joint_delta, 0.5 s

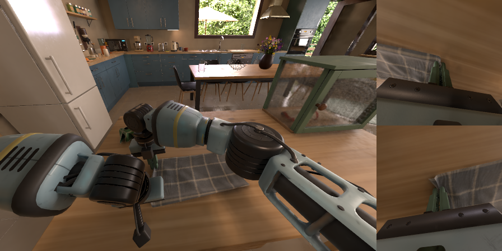R joints 121 -8 -88 54 89 -95 -118, 559 75 814, -7 -5 -100, 2 -100 5, 4. L joints 135 29 -105 128 74 -76 103, 435 76 816, 29 -6 -95, -1 100 -6, 3. Torso joints 300. Base. Head -8 35. Camera 233 -12 1218, 81 -12 -57, -14 -99 0

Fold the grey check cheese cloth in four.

R497509499511498502502501 L497493501493505500499497 B500500500 E500501
